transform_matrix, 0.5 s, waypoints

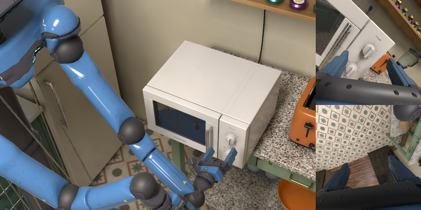R 677 -37 1202, 48 14 -87, 6 98 19, 94. L 623 338 1105, -1 100 1, 87 0 50, 94. Camera 1020 -563 2429, -41 55 -73, 85 52 -8
right matrix: -0.877 0.059 0.476 0.677 0.143 0.979 0.142 -0.037 -0.458 0.193 -0.868 1.202; gripper: 0.094
left matrix: -0.500 0.866 -0.010 0.623 -0.013 0.004 1.000 0.338 0.866 0.500 0.009 1.105; gripper: 0.094

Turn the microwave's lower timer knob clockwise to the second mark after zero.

right matrix: -0.880 0.060 0.471 0.676 0.144 0.979 0.144 -0.037 -0.453 0.194 -0.870 1.202
left matrix: -0.500 0.866 -0.006 0.623 -0.007 0.003 1.000 0.338 0.866 0.500 0.004 1.097
